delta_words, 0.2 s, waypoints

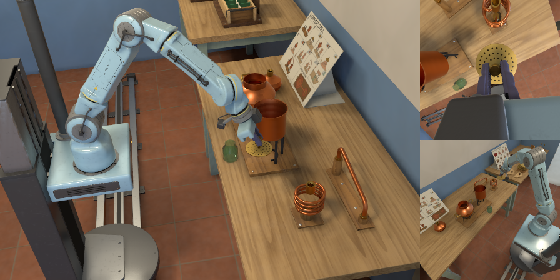R 102 887 1119, 49 87 -8, -16 -1 -99, 17. Base. Camera 1176, -3 62 78, 100 6 0

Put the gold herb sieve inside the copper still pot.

R left 13 up 15 away 52 ccw 2 close 8
